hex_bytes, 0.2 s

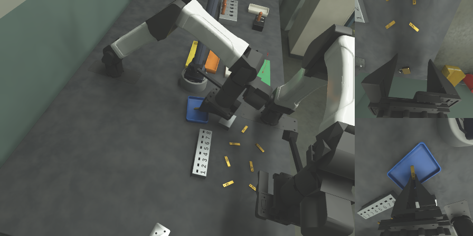R 142 607 529, -18 98 9, 55 2 84, 7. L 279 524 206, -3 100 -1, 96 3 -28, 75. Camera 1433, 8 78 62, 100 -10 0

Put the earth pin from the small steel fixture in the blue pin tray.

800800800800800800B22800800800800800800000
